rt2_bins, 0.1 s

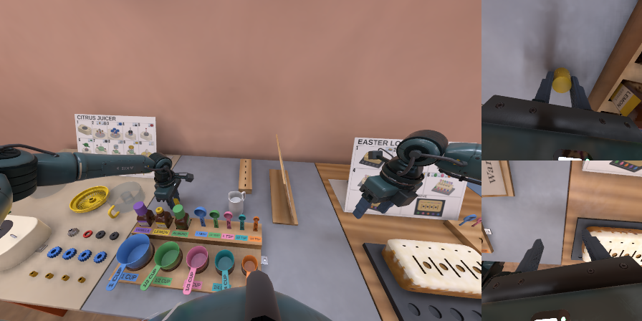R 417 -328 184, -1 0 -100, 30 -95 0, 71. L 504 317 27, -1 0 -100, -100 0 1, 30. Base. Head 5 38. Camera 115 8 570, 79 7 -61, 9 -100 0

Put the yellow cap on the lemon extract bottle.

0 128 128 128 128 128 128 91 128 128 131 128 128 128 254 128 128 128 128 128
